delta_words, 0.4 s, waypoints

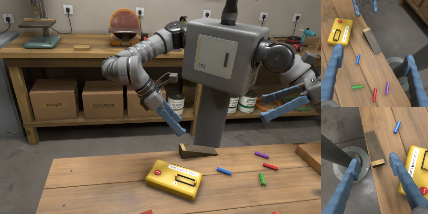R 86 452 674, 64 76 3, 8 -3 -100, 62. L 341 341 624, -71 65 27, 39 4 92, 124. Camera 582, 3 50 87, 100 -6 0

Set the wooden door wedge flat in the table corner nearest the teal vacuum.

R right 52 down 107 away 1 tipaway 2 ccw 7 L tipaway 0
